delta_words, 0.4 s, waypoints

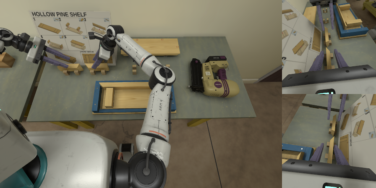R -262 624 476, -60 80 -2, -3 1 100, 45. L -426 621 478, 70 71 3, 5 0 -100, 45. Base. Camera 738, 1 91 41, 100 -1 0

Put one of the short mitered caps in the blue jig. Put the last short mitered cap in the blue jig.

R left 22 down 1 away 14 tipaway 0 L left 2 down 5 away 8 cw 1 B500500500
